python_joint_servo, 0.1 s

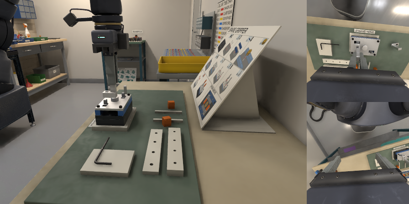R joints -48 -4 -9 113 -16 84 43, 274 -121 320, 0 0 -100, 0 100 0, 110. L joints 5 25 7 106 -29 53 33, 437 234 140, 0 0 -100, -23 97 0, 9. Torso joints 535. Base. Camera 693 -208 266, -29 89 -36, 95 31 -1
right.servo_j([-0.838, -0.065, -0.153, 1.975, -0.280, 1.465, 0.749])
right.gripper.move(0.110)
left.servo_j([0.089, 0.431, 0.123, 1.857, -0.507, 0.932, 0.573])
left.gripper.move(0.009)
torso.move(0.535)
base.move(0.000, 0.000, 0.000)

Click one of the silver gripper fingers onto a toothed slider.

left.servo_j([0.087, 0.427, 0.120, 1.876, -0.510, 0.919, 0.580])
left.gripper.move(0.000)
